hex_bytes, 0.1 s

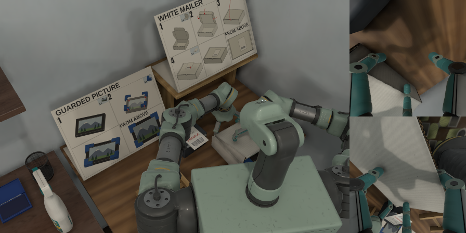R 296 1099 861, -9 99 14, -44 9 -90, 110, tips 0 -65 146, 49 29 148, -59 29 146. L 198 1142 992, 9 95 30, -52 -21 82, 101, tips 0 58 147, 50 -31 146, -50 -31 146. Base. Camera 2056, 0 75 67, 100 0 0

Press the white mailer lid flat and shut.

80080080080080080051380080C809800800800800800800800800800800800800484800800800800800800800800800800800800
